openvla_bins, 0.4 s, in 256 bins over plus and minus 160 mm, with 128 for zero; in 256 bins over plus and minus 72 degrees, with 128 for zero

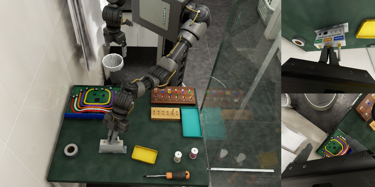R -129 -229 1277, 0 63 77, 75 51 -42, 110. L -133 210 1104, -29 88 38, 83 43 -35, 8. Camera 1077, 0 -63 -77

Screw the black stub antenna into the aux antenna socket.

128 128 128 128 128 128 255 128 128 127 128 117 115 53
